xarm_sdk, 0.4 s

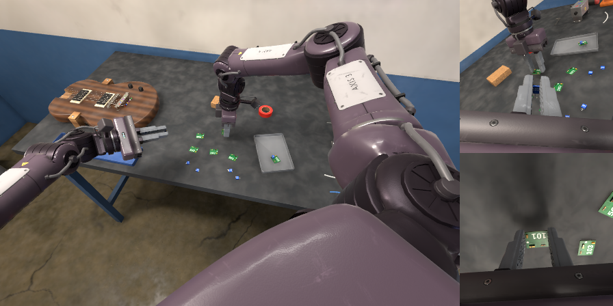R 573 -400 886, 5 7 -100, -79 62 0, 29. L 584 -171 1020, -15 -96 -25, -87 25 -42, 9. Camera 117 -49 1492, 47 -38 -79, -63 -78 0
right.set_servo_cartesian([572.9, -400.2, 886.3, 179.9, 4.8, -128.1])
right.set_gripper_position(224)
left.set_servo_cartesian([584.2, -171.5, 1020.0, -120.7, -60.5, -161.8])
left.set_gripper_position(69)

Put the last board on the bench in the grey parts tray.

right.set_servo_cartesian([567.0, -361.9, 923.9, 180.1, 14.1, -116.8])
right.set_gripper_position(0)
left.set_servo_cartesian([572.4, -191.9, 1029.4, -124.5, -63.1, -153.9])
left.set_gripper_position(0)
